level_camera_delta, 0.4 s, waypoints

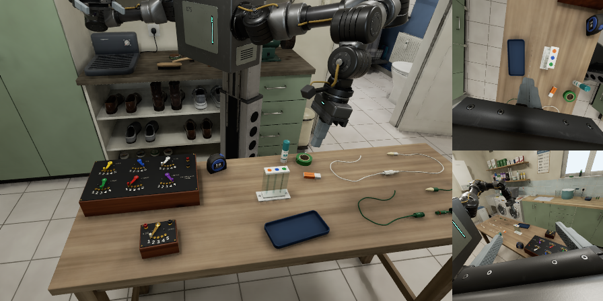R -402 153 1003, 69 19 -70, -69 -12 -71, 110. L 242 403 596, -19 98 -10, -10 9 99, 0. Camera 671, 0 59 81, 100 0 0

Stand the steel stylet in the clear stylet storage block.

R500500500 L450486530506514445501
